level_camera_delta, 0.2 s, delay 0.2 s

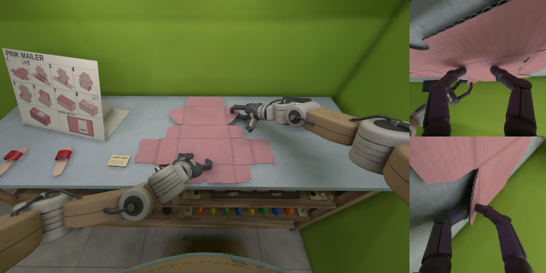R 126 500 560, -62 51 59, -64 -77 0, 0, tips 0 -14 144, 0 0 143. L -21 515 324, 28 66 70, -93 0 38, 46, tips 0 32 146, 0 -30 146. Base. Head 0 50. Camera 532, 0 77 64, 100 0 0

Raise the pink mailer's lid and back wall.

R504468487523486500500t500517492i500476485 L499509499499500501501t500499500i500499501 B500500500
